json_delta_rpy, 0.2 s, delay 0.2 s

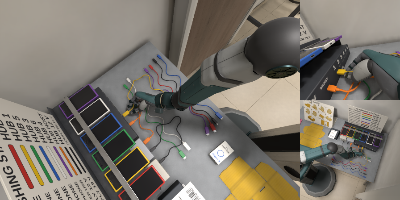R 537 474 37, 9 83 -55, 99 -11 -1, 0, tips 15 38 124, 16 55 125, 7 44 68. Base. Camera 325 498 719, 26 -17 -95, -65 -75 -5

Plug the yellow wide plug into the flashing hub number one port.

{"arm": {"position": {"x": 0.5, "y": 2.4, "z": 0.0}}, "base": {"forward": -0.1, "left": 0.0, "turn_left": 0.0}}
